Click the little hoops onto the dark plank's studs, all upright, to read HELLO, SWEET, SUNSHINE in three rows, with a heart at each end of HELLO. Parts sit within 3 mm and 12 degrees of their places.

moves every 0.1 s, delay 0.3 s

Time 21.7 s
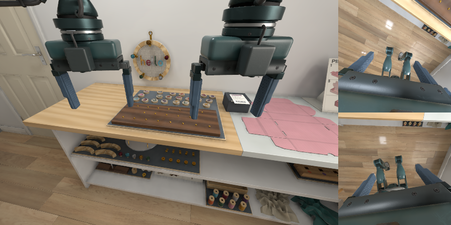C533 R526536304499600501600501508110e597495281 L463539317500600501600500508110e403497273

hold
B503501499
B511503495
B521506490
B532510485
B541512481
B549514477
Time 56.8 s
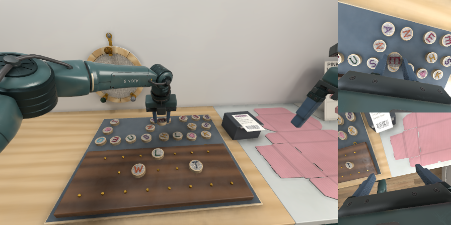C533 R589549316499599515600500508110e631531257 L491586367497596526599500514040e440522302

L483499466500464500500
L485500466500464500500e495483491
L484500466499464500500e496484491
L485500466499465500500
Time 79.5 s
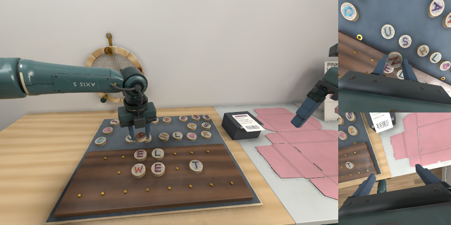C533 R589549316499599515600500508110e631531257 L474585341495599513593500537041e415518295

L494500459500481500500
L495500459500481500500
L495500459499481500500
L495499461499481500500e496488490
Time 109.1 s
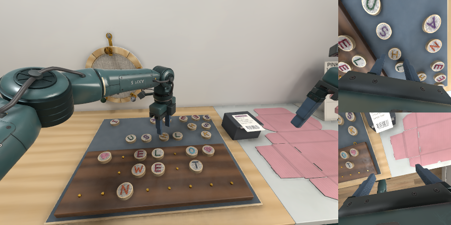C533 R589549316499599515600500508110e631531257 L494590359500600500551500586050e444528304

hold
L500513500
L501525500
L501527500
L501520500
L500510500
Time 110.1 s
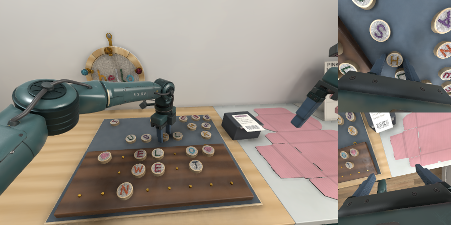C533 R588549316499599515600500508110e631531257 L495601359500600500550500586050e445533305

hold
hold
hold
hold
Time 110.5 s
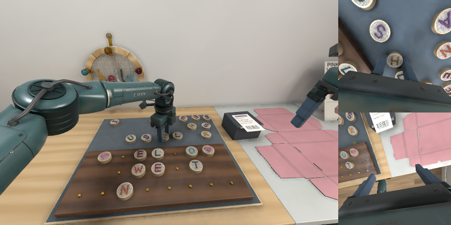C533 R588549316499599515600500508110e631531257 L495601359500600500550500586041e445533305

L500497500
L500485500
L499473499500501500500
L495470495500506500500
L489474491500513500500
L483482487500517500500e476482495
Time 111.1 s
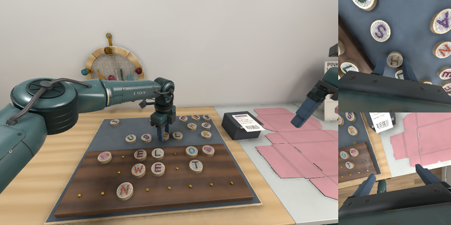C533 R589550316499599515600500508110e631531257 L495598359500600500550500586041e445532305

L480489484499518500500
L478495483499519500500
L478499483500519500500
L478500483500519500500
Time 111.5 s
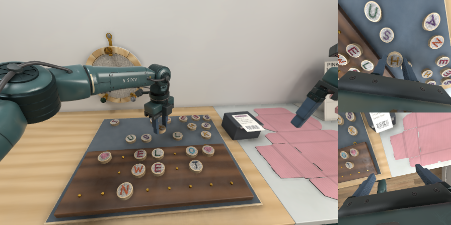C533 R589550316499599515600500508110e631531257 L490587356500600500564500577041e437524303

L478500483499519500500
L478500483499519500500
L478500483499519500500
L478500483500518500500
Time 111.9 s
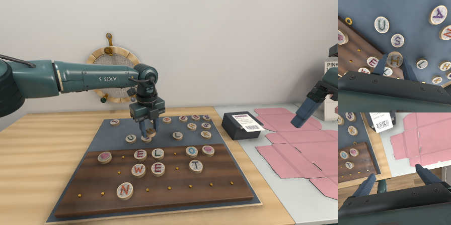C533 R589550316499599515600500508110e631531257 L481586348500600501583500555041e424521300

L479500483500518500500
L479500483499519500500e477498487
L479500484499519500500
L483500487500517500500
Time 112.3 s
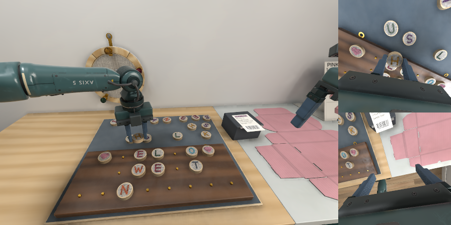C533 R589550316499599515600500508110e631531257 L471586341500600500596500529041e412521295

L488500491500514500500
L494500495499508500500
hold
L500500500500500500500
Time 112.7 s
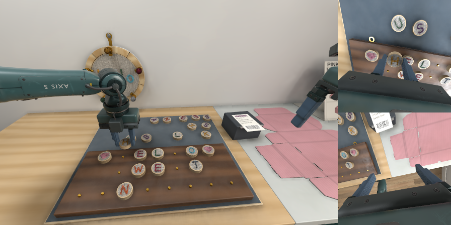C533 R589549316499599515600500508110e631531257 L462586334500600500600500501041e402521290

hold
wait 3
L500510494
L499520489
L498520491
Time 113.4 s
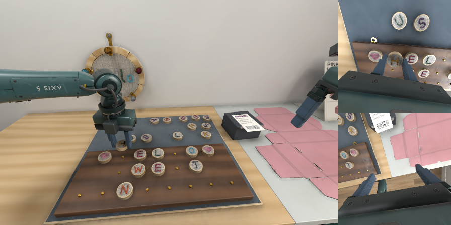C533 R588549316499599515600500508110e631531257 L461586332500600500600500494041e400521289

L499515497
L500512500
L500510500
L500509500
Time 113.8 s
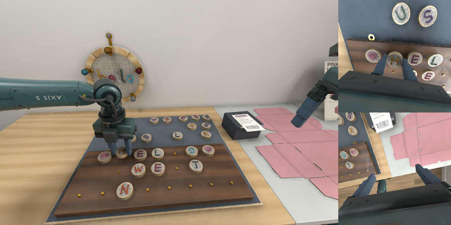C533 R589549316499599515600500508110e631531257 L460592329500600500600500494041e399524288

L500510500
L500511500
L500509500e503500502
L500503500
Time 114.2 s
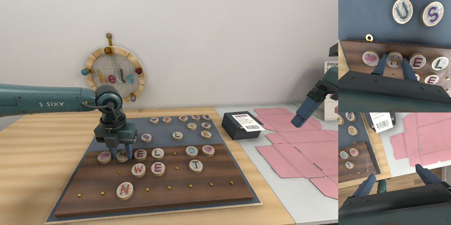C533 R588549316499599515600500508110e631531257 L460596330500600500600500494041e399526289

L500498500
L500496500
hold
hold
